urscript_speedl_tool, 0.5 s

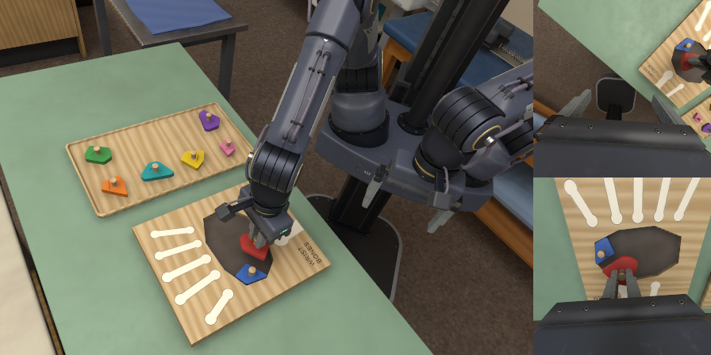R 93 705 432, 0 100 1, -57 0 82, 13. L 327 548 413, 0 100 0, -94 0 35, 110. Base. Camera 787, 12 76 64, 99 -16 0

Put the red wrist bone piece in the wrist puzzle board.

speedl(in_tool([-0.005, -0.028, 0.038, -0.01, 0.00, 0.08]), a=5) # right
rq_move(254) # right
speedl(in_tool([0.000, 0.000, 0.000, 0.00, 0.00, 0.00]), a=5) # left
rq_move(0) # left
set_base([0.000, 0.000, 0.000])
